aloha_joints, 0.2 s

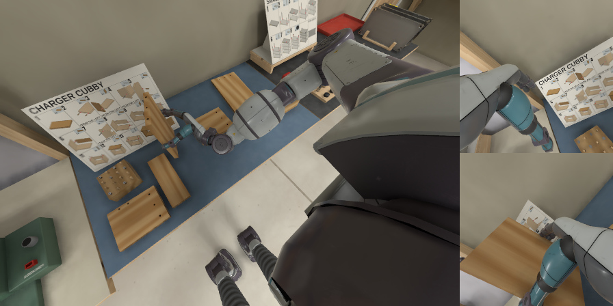R joints 89 54 -117 119 -63 -58 -143, 626 -64 917, 41 91 1, 91 -41 1, 119, tips 21 -27 145, 30 139 148, 6 139 149. L joints 70 36 -18 117 40 -110 32, 711 260 1134, 0 0 -100, -100 0 0, 119, tips 22 14 152, 30 -130 154, 6 -130 154. Torso joints 474. Base. Head -39 62. Camera 170 -40 1415, 36 -29 -89, -63 -78 0
[1.227, 0.630, -0.318, 2.042, 0.699, -1.919, 0.552, 1.00, 0.022, 0.014, 0.152, 0.030, -0.130, 0.154, 0.006, -0.130, 0.154, 1.557, 0.936, -2.037, 2.074, -1.091, -1.010, -2.503, 1.00, 0.021, -0.027, 0.145, 0.030, 0.139, 0.148, 0.006, 0.139, 0.149, 0.474, 0.000, 0.000, 0.000, -0.676, 1.090]

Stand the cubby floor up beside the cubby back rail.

[1.226, 0.630, -0.318, 2.041, 0.699, -1.918, 0.552, 1.00, 0.022, 0.014, 0.152, 0.030, -0.130, 0.154, 0.006, -0.130, 0.154, 1.546, 0.931, -2.034, 2.060, -1.108, -1.016, -2.481, 1.00, 0.021, -0.015, 0.149, 0.030, 0.116, 0.154, 0.006, 0.132, 0.150, 0.474, 0.000, 0.000, 0.000, -0.675, 1.090]
